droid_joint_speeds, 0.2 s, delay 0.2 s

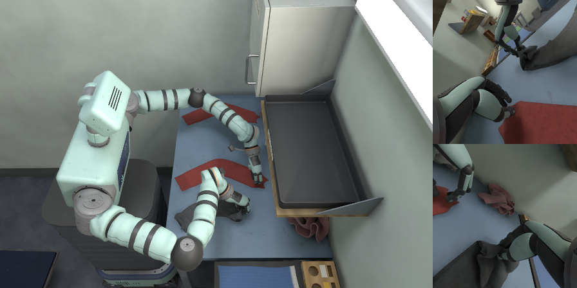R joints 92 47 -82 109 79 -112 145, 561 -106 48, 10 -3 -99, 92 -38 10, 0, tips 8 31 105, 18 41 105, 2 46 107. L joints 82 42 -67 74 116 -53 -19, 623 31 36, 5 -13 -99, -33 93 -14, 9, tips 13 -29 104, 18 -50 105, 3 -50 105. Torso joints 167. Base. Camera 485 -621 1072, -2 63 -77, 100 0 -2

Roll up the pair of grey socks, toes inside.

[0.00, -0.08, -0.18, 0.21, -0.29, -0.42, 0.46, 1.00, 0.000, 0.000, 0.000, 0.000, 0.000, 0.000, 0.000, 0.000, 0.000, 0.00, 0.00, 0.00, 0.00, 0.00, 0.00, 0.00, 0.89, 0.000, 0.000, 0.000, 0.000, 0.000, 0.000, 0.000, 0.000, 0.000, 0.000, 0.000, 0.000, 0.00]
